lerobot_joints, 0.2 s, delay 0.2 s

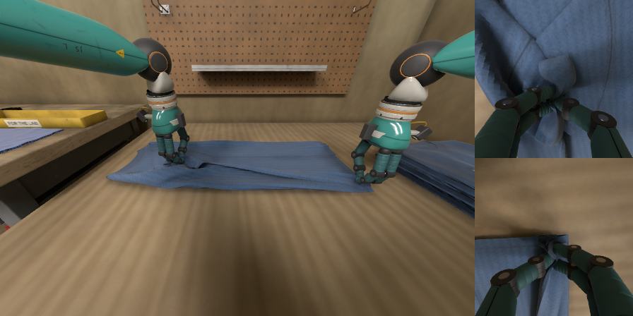R joints 67 60 -67 83 82 -78 -144, 511 -306 31, 1 1 -100, -100 -1 -1, 0, tips 0 -8 144, 12 6 145, -12 6 145. L joints 81 40 -76 68 -100 72 28, 590 164 42, 14 -1 -99, 94 -30 14, 0, tips 0 7 144, 12 -5 145, -12 -6 145. Torso joints 483. Base. Head 0 30. Camera 199 0 264, 87 0 -50, 0 -100 0
{"right_j1.pos": 67.0, "right_j2.pos": 60.3, "right_j3.pos": -66.6, "right_j4.pos": 83.0, "right_j5.pos": 81.9, "right_j6.pos": -77.6, "right_j7.pos": -144.1, "right_grip.pos": 0, "right_thumb_x.pos": 0.0, "right_thumb_y.pos": -8.1, "right_thumb_z.pos": 144.3, "right_index_x.pos": 11.5, "right_index_y.pos": 6.2, "right_index_z.pos": 145.1, "right_middle_x.pos": -11.5, "right_middle_y.pos": 5.7, "right_middle_z.pos": 144.7, "left_j1.pos": 80.5, "left_j2.pos": 40.3, "left_j3.pos": -76.4, "left_j4.pos": 67.7, "left_j5.pos": -100.1, "left_j6.pos": 72.1, "left_j7.pos": 27.8, "left_grip.pos": 0, "left_thumb_x.pos": 0.0, "left_thumb_y.pos": 7.1, "left_thumb_z.pos": 143.8, "left_index_x.pos": 11.5, "left_index_y.pos": -5.3, "left_index_z.pos": 144.8, "left_middle_x.pos": -11.5, "left_middle_y.pos": -6.5, "left_middle_z.pos": 144.8, "t1.pos": 483.2, "forward.pos": 0.0, "left.pos": 0.0, "turn_left.pos": 0.0, "pan.pos": 0.0, "tilt.pos": 29.9}

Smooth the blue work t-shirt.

{"right_j1.pos": 67.4, "right_j2.pos": 59.3, "right_j3.pos": -66.6, "right_j4.pos": 81.0, "right_j5.pos": 82.0, "right_j6.pos": -77.8, "right_j7.pos": -145.1, "right_grip.pos": 33, "right_thumb_x.pos": 0.0, "right_thumb_y.pos": -29.2, "right_thumb_z.pos": 144.9, "right_index_x.pos": 11.5, "right_index_y.pos": 29.2, "right_index_z.pos": 146.1, "right_middle_x.pos": -11.5, "right_middle_y.pos": 28.6, "right_middle_z.pos": 146.3, "left_j1.pos": 80.9, "left_j2.pos": 39.2, "left_j3.pos": -76.3, "left_j4.pos": 65.5, "left_j5.pos": -99.8, "left_j6.pos": 72.2, "left_j7.pos": 26.6, "left_grip.pos": 33, "left_thumb_x.pos": 0.0, "left_thumb_y.pos": 29.0, "left_thumb_z.pos": 145.3, "left_index_x.pos": 11.5, "left_index_y.pos": -29.3, "left_index_z.pos": 146.8, "left_middle_x.pos": -11.5, "left_middle_y.pos": -29.5, "left_middle_z.pos": 146.8, "t1.pos": 483.2, "forward.pos": -0.1, "left.pos": 0.0, "turn_left.pos": 0.0, "pan.pos": 0.1, "tilt.pos": 29.9}
